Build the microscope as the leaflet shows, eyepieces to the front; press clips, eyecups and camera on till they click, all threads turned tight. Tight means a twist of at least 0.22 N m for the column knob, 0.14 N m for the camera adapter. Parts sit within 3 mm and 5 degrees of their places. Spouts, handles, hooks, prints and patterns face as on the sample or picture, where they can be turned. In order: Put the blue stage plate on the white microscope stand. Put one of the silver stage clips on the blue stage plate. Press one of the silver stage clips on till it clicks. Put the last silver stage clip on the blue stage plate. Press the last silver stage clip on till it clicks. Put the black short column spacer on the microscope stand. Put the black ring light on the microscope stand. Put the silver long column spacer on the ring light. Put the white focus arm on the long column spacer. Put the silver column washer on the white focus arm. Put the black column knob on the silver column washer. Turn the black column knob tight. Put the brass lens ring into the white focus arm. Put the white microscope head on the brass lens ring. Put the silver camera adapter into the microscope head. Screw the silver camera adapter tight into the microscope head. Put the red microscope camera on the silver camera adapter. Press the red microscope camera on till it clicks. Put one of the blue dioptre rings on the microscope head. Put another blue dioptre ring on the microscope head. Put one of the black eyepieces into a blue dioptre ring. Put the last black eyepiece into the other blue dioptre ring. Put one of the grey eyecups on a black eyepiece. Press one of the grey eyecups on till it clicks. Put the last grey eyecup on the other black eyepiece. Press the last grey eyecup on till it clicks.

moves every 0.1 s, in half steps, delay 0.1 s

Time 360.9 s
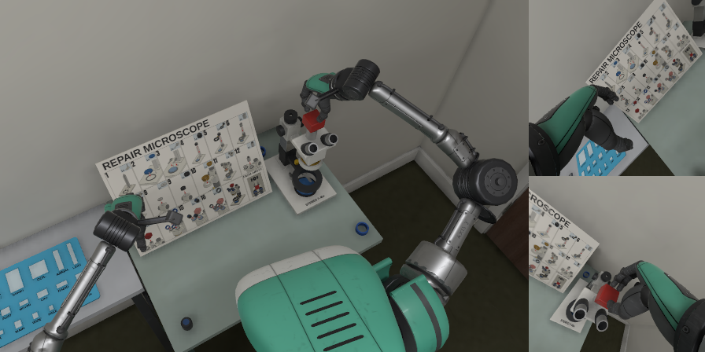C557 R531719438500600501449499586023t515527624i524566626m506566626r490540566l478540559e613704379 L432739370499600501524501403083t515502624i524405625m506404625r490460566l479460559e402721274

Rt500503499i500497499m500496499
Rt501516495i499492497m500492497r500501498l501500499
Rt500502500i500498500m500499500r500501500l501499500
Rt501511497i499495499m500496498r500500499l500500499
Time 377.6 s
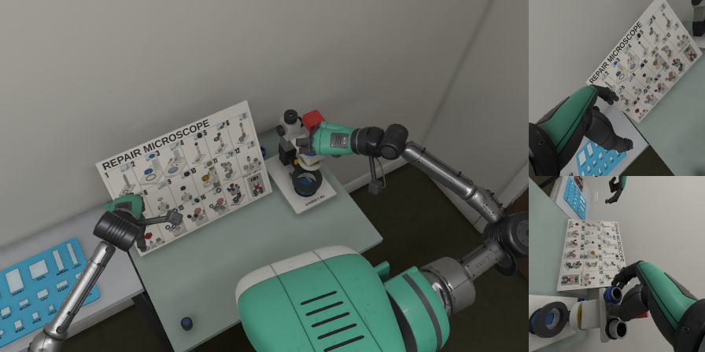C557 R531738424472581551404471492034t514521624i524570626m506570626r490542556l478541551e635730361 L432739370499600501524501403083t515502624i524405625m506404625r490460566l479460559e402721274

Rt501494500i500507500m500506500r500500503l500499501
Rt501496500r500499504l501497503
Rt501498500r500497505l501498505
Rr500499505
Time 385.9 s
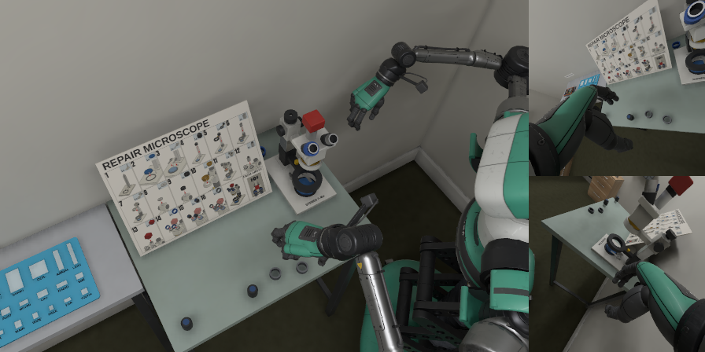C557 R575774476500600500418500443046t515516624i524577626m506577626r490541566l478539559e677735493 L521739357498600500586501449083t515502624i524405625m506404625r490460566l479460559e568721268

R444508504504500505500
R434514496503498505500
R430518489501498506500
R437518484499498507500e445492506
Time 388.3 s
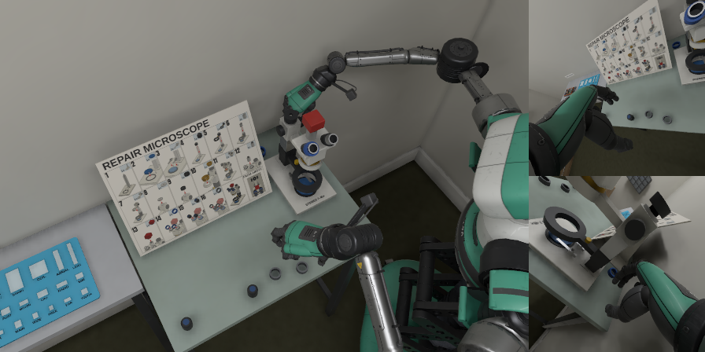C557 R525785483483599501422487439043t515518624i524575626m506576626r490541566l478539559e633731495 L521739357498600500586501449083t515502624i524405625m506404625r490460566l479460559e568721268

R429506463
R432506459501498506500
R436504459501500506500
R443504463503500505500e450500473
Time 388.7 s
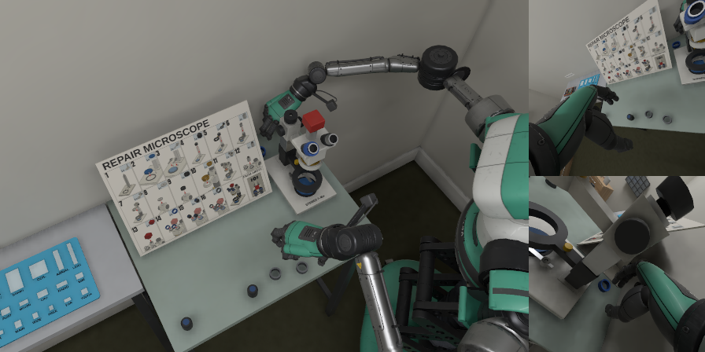C557 R508787474478598501423484438043t515518624i524575626m506576626r490541566l478539559e620733490 L521739357498600500586501449083t515502624i524405625m506404625r490460566l479460559e568721268

R454506469503500505500e460500477
R469510477e472506482
R486512489e487506491
R496510497
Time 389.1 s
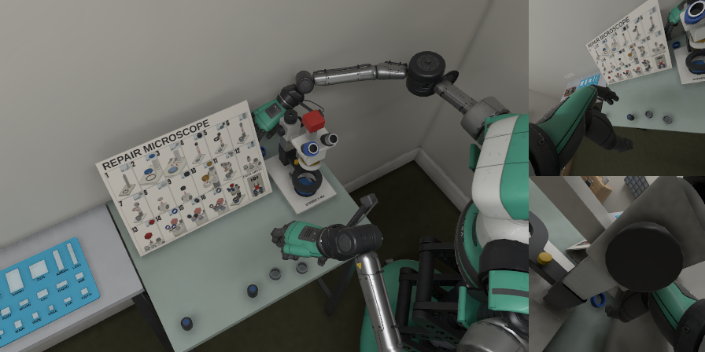C557 R499789468476597502424482438043t515518624i524575626m506576626r490541566l478539559e611734485 L521739357498600500586501449083t515502624i524405625m506404625r490460566l479460559e568722268

hold
R500500500
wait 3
R500502500
R500506500
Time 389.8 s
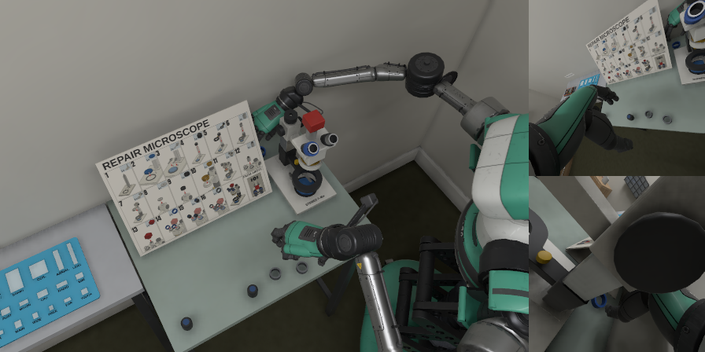C557 R499790468476597502424482438043t515518624i524575626m506576626r490541566l478539559e610734484 L521739357498600500586501449083t515502624i524405625m506404625r490460566l479460559e568722268

R500512500
R500518500
R500524500
R500528500
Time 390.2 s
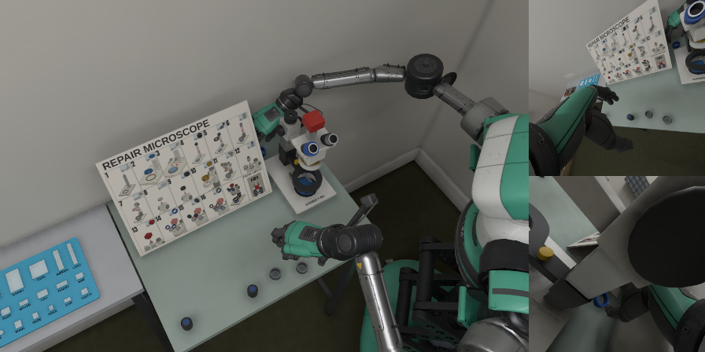C557 R499792469476597502424482438043t515518624i524575626m506576626r490541566l478539559e610736484 L521739357498600500586501449083t515502624i524405625m506404625r490460566l479460559e568722268

R500530500
R502530499
R500526500
R500520500
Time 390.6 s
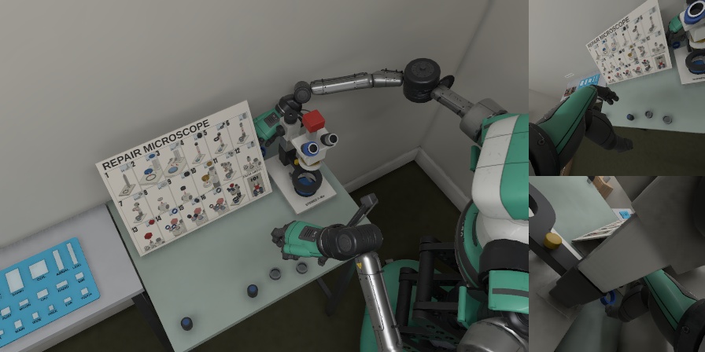C557 R499799468476597502424482438043t515518624i524575626m506576626r490541566l478539559e609739483 L521739357498600500586501449083t515502624i524405625m506404625r490460566l479460559e568722268

R500514500
R502510499
hold
hold
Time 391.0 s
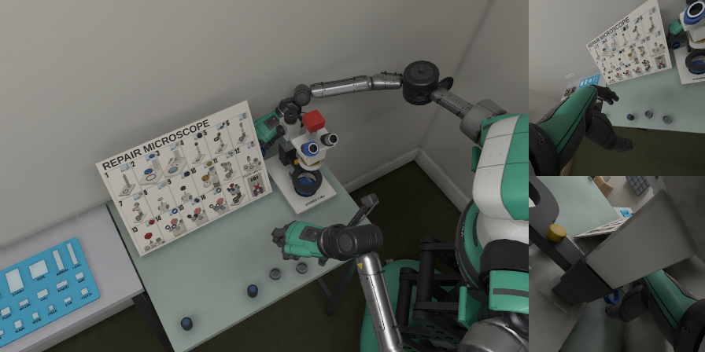C557 R499801469475597502424482438042t515518624i524575626m506576626r490541566l478539559e609741483 L521739356498600500586501449083t515502624i524405625m506404625r490460566l479460559e568722268

Rt501500500
Rt501502500i500497500m500497500
Rt501504500i500494500m500495500
R500508500498498501500m500495500
Rt501504500i500494500m500495500
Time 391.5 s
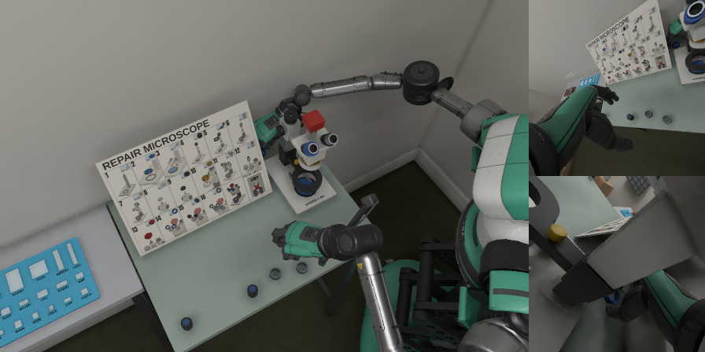C557 R499801469476597503424483438039t514519624i524572626m506573626r490541566l478539559e609740483 L521739356498600500586501449083t515502624i524405625m506404625r490460566l479460559e568722268

Rt500504500i500494500m500495500
Ri500494500m500494500
Rt501499500i500500499m500494499
Rt501502500i500497499m500499499
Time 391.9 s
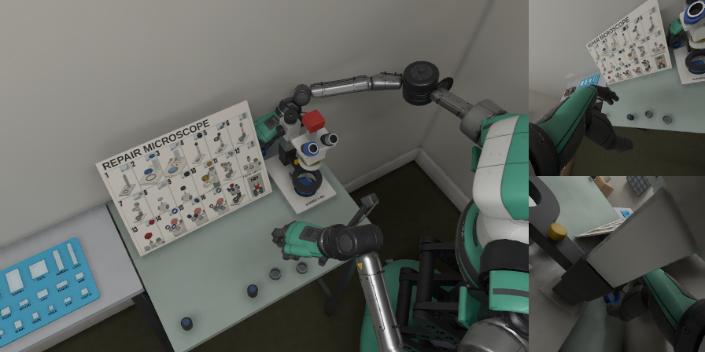C557 R499801469475597502424482438032t514521624i524567626m506567626r490541566l478539559e609741483 L521739356498600500586501449083t515502624i524405625m506404625r490460566l479460559e568722268

Rt501508499i499495499m500498499r500500499l501500499
Rt502512498i499493499m500497498r500500497l501500497
Rt502513498m500496499
Ri499493498m500495498r500500497
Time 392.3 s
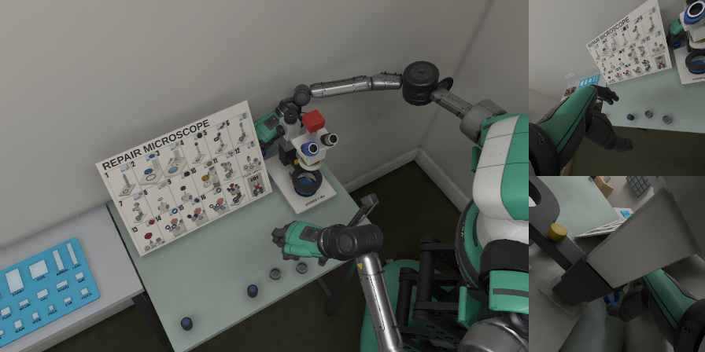C557 R499801469475597502424482438030t514521624i524566626m506566625r490541565l479539558e609741483 L521739356498600500586501449083t515502624i524405625m506404625r490460566l479460559e568722268

Rt502512498r500500497l501501498
Rl501501498
Rm500496499r500500497l500501498
hold
R502500499m500498500r500500497l500500498
R500490500
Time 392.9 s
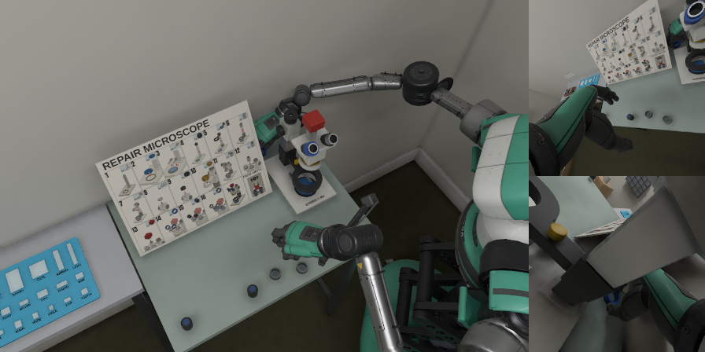C557 R499801468475597502424481438029t514521624i524566626m506565624r490540560l479540554e609741483 L521739356498600500586501449083t515502624i524405625m506404625r490460566l479460559e568722268

R500476500t502513498r500501498l500501498e502482504
R503462501t502508499i499494499m500499500e505476506
R511450508e515474513
R520444515r499501499l500501499e524472517
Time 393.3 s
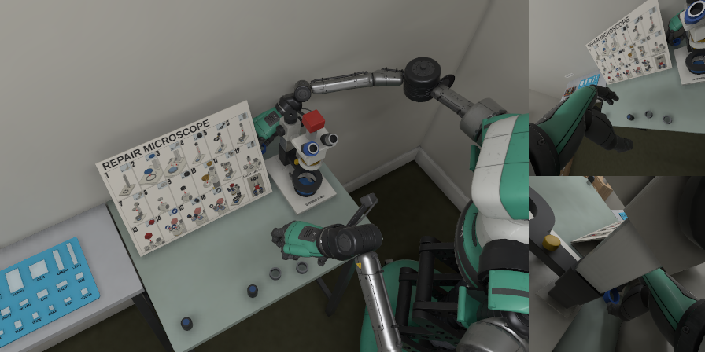C557 R499796469475597502424482437029t514522624i524567626m506565625r490541557l478541552e609738484 L521739357498600500586501449083t515502624i524405625m506404625r490460566l479460559e568722268

R539452526i499493498
R556466533
R569482538
R576488539t502510498i499492498m500498499r500501499
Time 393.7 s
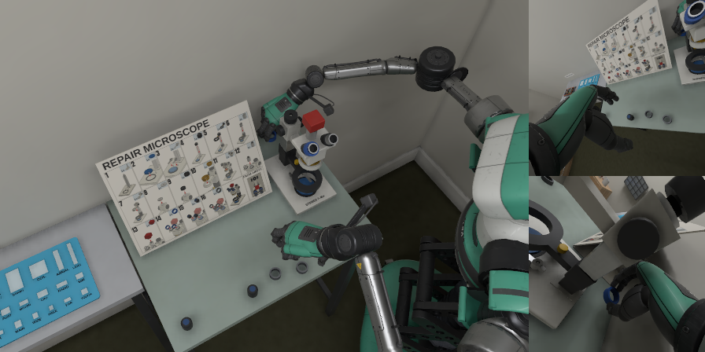C557 R508787475475597502424482437029t514522624i524567626m506565625r490542557l478542551e618733489 L521739357498600500586501449083t515502624i524405625m506404625r490460566l479460559e568722268

R579490540t502511498m500497499
R582488538t502512498
R588480531503496501500
R591468519505494502500
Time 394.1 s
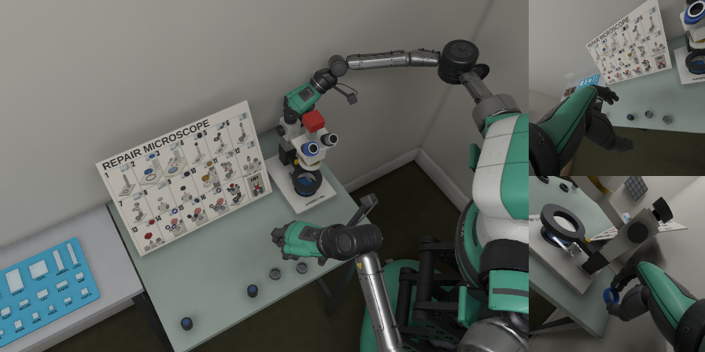C557 R526784483475597502424482437029t514522624i524567626m506565625r490543556l478542551e635733495 L521739357498600500586501449083t515502624i524405625m506404625r490460566l479460559e568722268

R584448495509490500500
R576432473513486500500
R560422454516484501500
R548418444517482503500
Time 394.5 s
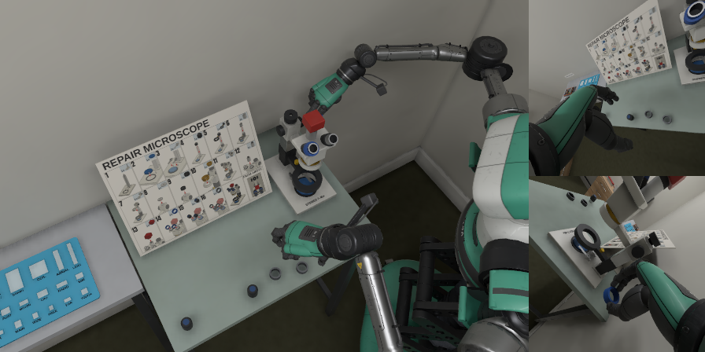C557 R543773481472596508430486430029t514522624i524567626m506565625r490543556l478542551e653731497 L521739357498600500586501449083t515502624i524405625m506404625r490460566l479460559e568722268

R543416437517482503500
R543418437517482503500
R543418437517482503500
R541416436517482503500
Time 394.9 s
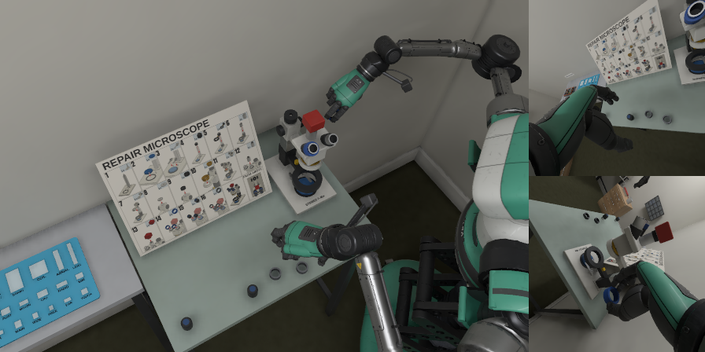C557 R552755469468593517440494421028t514522624i524567626m506565625r490543556l478542551e660729497 L521739357498600500586501449083t515502624i524405625m506404625r490460566l479460559e568722268

R540416435517482503500
R534420431517482503500
R520426422519480502500e458466500 Le499500498
R505434413521478503500e439456498
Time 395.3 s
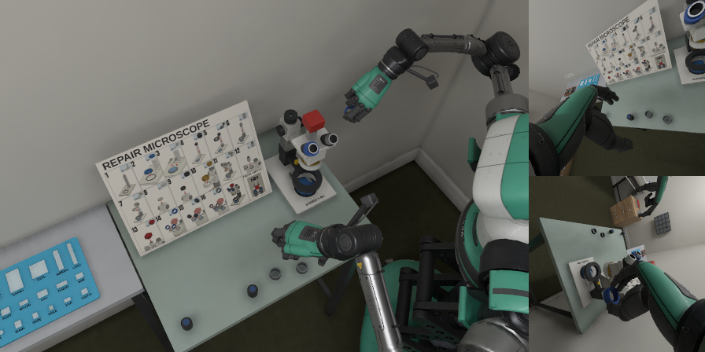C557 R560738455463589525450503413028t514522624i524567626m506565625r490543556l478542551e659726497 L521739357498600500586501449083t515502624i524405625m506404625r490460566l479460559e568722268

R483446408524476504500t502509498m500498499e419448492
R465464408524476504500t502508499i499493499m500499500
R454478413522478505500
R451490426518482505500t502509498i499492498m500498500
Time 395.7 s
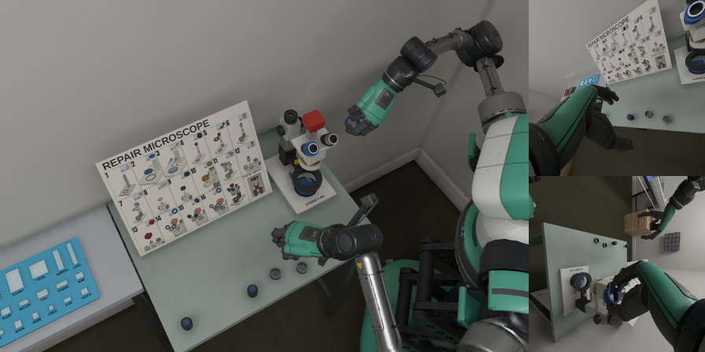C557 R555728436455583533466518408029t514522624i524567626m506565625r490543556l478542551e642716495 L521739357498600500586501449083t515502624i524405625m506404625r490460566l479460559e568722268

R459508455511486504500t502510498m500497499
R469524486505492502500t502511498i499491497
R484522503503496501500
R494514505t501509499i499494499m500496499
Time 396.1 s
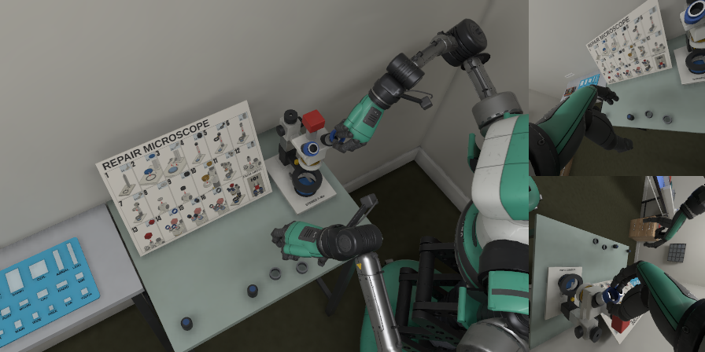C557 R547730428451580536473525407026t515524624i524563625m506566626r490543556l478542551e629711491 L521739357498600500586501449083t515502624i524405625m506404625r490460566l479460559e568722268

Rt500507499m500494498
R501500502
hold
hold
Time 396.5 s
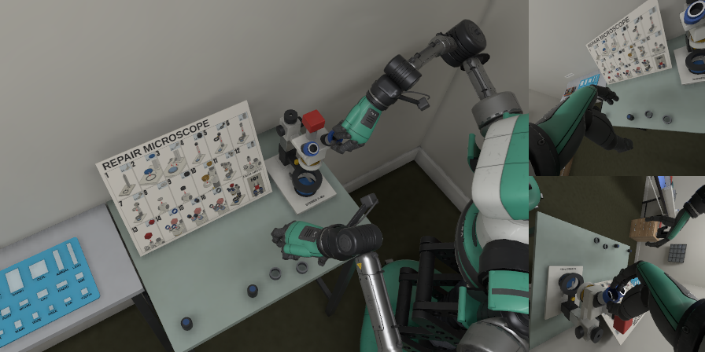C557 R547731428451579535474525407026t515524624i524563626m507566626r490543556l478542551e629712491 L521739357498600500586501449083t515502624i524405625m506404625r490460566l479460559e568722268

R500500500
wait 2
R497502499500502500500e502490499 Le505488497
R494506501499502498500
R495506503
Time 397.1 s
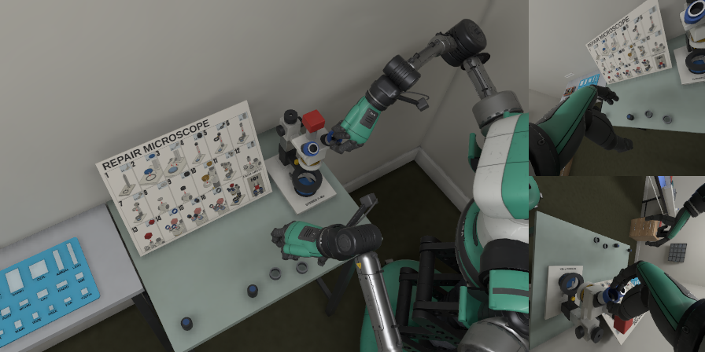C557 R546731428451580536473525407026t515524624i524563626m507566626r490543556l478542551e629712491 L521738357498600500586501449083t515502624i524405625m506404625r490460566l479460559e568721268

R497510504501500497500
R496506506t501509498
R495504507t501510498i499495499m499493498
Rt502512497i499495498m499493497
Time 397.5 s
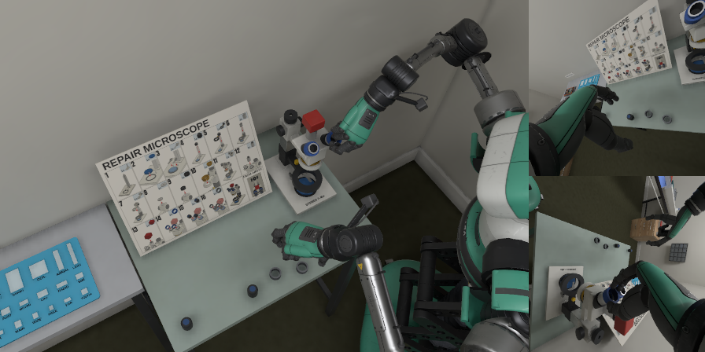C557 R546732428452580536473525407026t515524624i524562625m507566626r490543556l478542551e628711491 L521739356498600500586501449083t515502624i524405625m506404625r490460566l479460559e569721268

R495506504
R495508504
R497508504t501511498
R498508505
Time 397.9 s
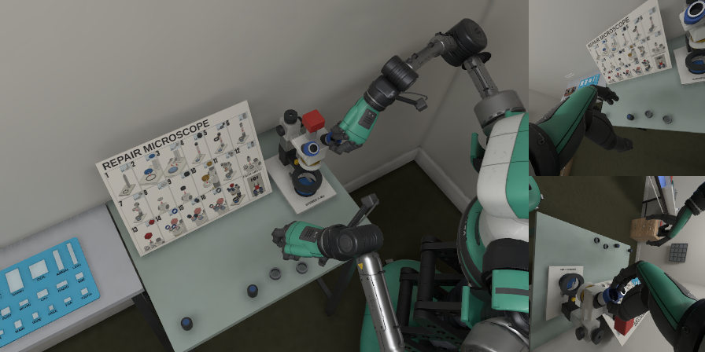C557 R546732428452580535473525407025t515524624i524563625m506566626r490543556l478542551e628711491 L521739356498600500586501449083t515502624i524405625m506404625r490460566l479460559e569721268

hold
R497506508
hold
R495508509
R495510507
hold
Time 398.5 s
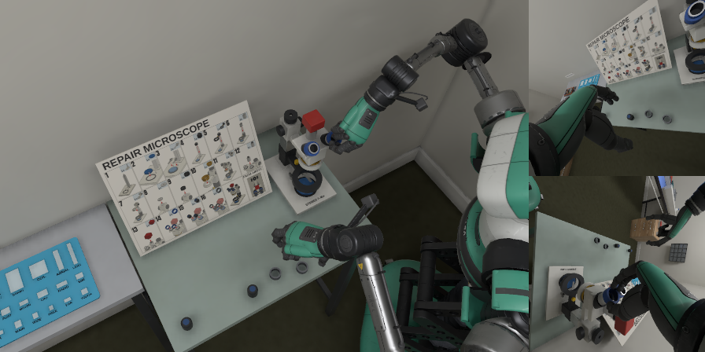C557 R546732429452580535473525407026t515523624i523562625m506566626r490543556l478542551e629711491 L521739356498600500586501449083t515502624i524405625m506404625r490460566l479460559e569721268

hold
R494510510
hold
hold
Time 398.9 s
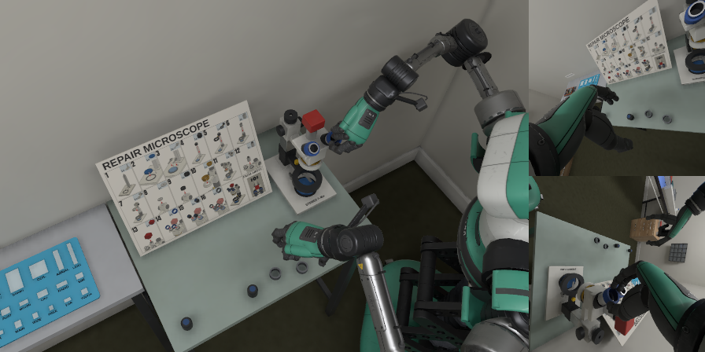C557 R546732429452580535473525407026t515523624i523563625m506565625r490543556l478542551e629711491 L521739356498600500586501449083t515502624i524405625m506404625r490460566l479460559e569721268

Rt501509498i499494499m500496499
R500502500t500501500i500499501m500500501r500500501l500500501
Rr500500502l501499502
Rr500499502
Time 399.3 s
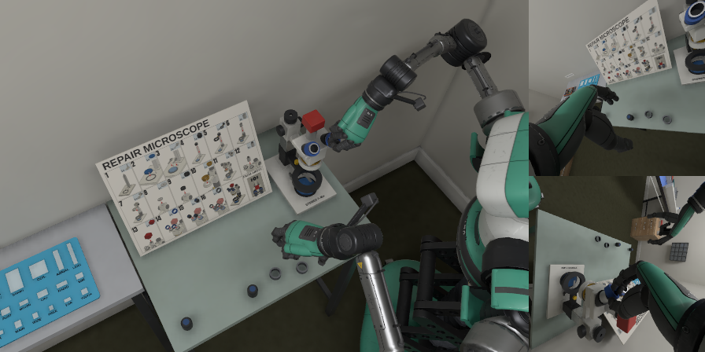C557 R545733430452580536473526407012t515531623i523558625m506559624r490543556l478542551e629712491 L521739357498600500586501449083t515502624i524405625m506404625r490460566l479460559e569721268

R500504500498498501500t500503500i500498500m500498500r500499502l501499502
R499508503496498502500
R498514505496496502500r500500501
R497518508497496504500
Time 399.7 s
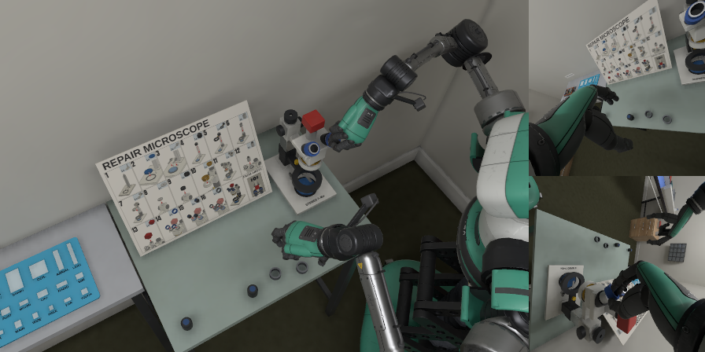C557 R545733430451580535473524407012t515530623i523556625m506558624r490542559l479541554e629712491 L521739357498600500586501449083t515502624i524405625m506404625r490460566l479460559e569721268

R497520508496496502500
R496518506496498500500
R494520505497498499500
hold
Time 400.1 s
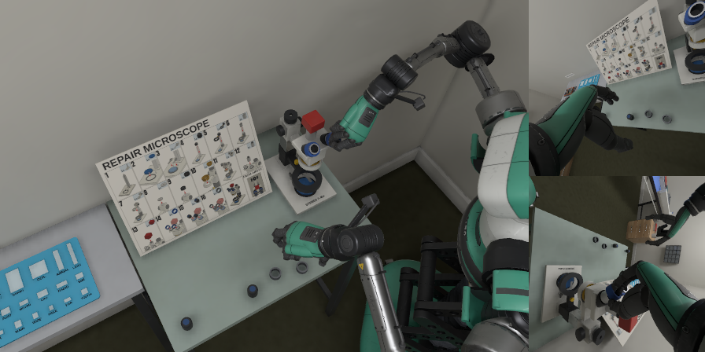C557 R545734431448579532475521406012t514529624i522554624m506557624r490542559l479541554e632714493 L522739356498600500586502449083t515502624i524405625m506404625r490460566l479460559e569721268

hold
R496502502500500500500
hold
hold
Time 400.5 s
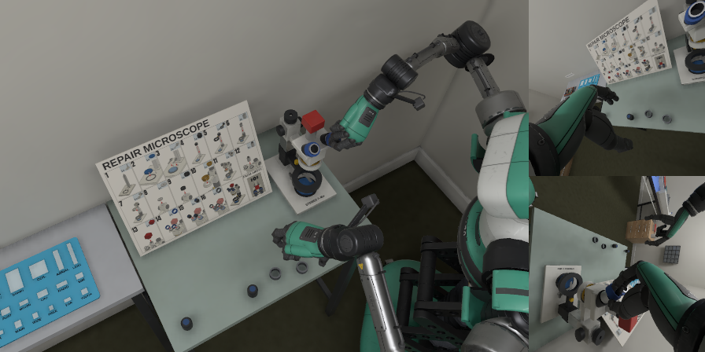C557 R545734431448579531475520405013t514529624i522555624m506558624r490542559l479541554e632714493 L521739356498600500586501449083t515502624i524405625m506404625r490460566l479460559e569721268

hold
R500500500
hold
Rt501507499i501498500m500498500
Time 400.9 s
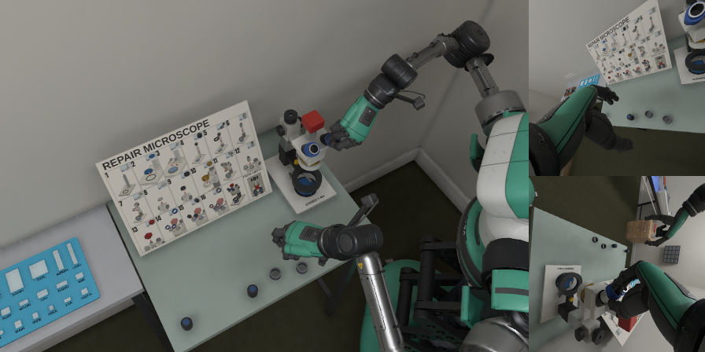C557 R545734431448579531475521405013t514529624i522556625m506558624r490542559l479541554e632714493 L521739357498600500586501449083t515502624i524405625m506404625r490460566l479460559e569721268

hold
R500500500
hold
hold
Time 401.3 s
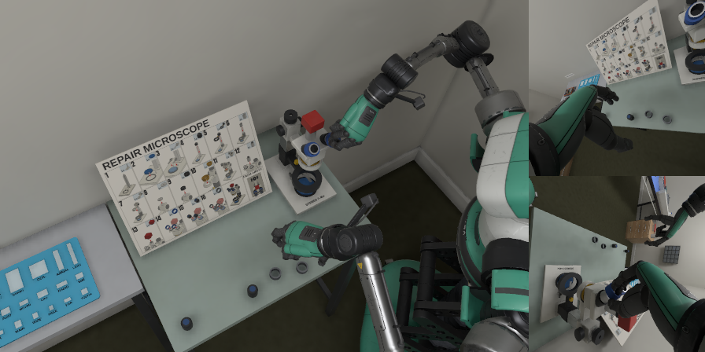C557 R545734431448579531475521405012t515530624i523555625m506558625r490542559l479541554e632714493 L521739357498600500586501449083t515502624i524405625m506404625r490460566l479460559e569721268

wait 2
Rt501503499i500499499
Rt500501500i500499500m500499500
Rt500499500i500501500m500501500
Rt500499500i500502500m500502500
Rt500498500i500503500m500503500
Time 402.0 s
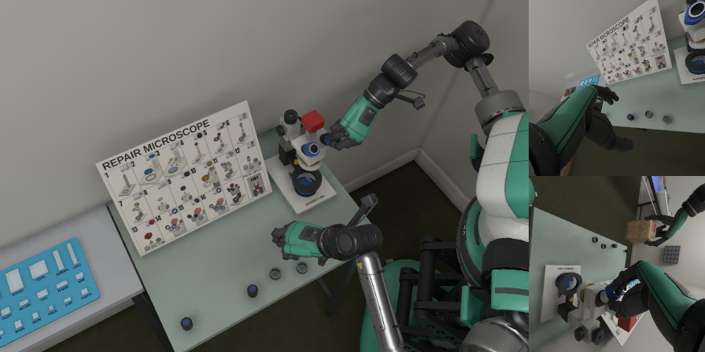C557 R545734431448579531475521405013t514529624i523555625m506558625r490542559l479541554e632714493 L521739357498600500586501449083t515502624i524405625m506404625r490460566l479460559e569721268

Rt500497500i500504500m500504500
Rt500493500i500514501m500511501r500500502l500500502
Rt500488500i501523500m500519500r500498503
Rt501490500i500525499m499521500r500498504
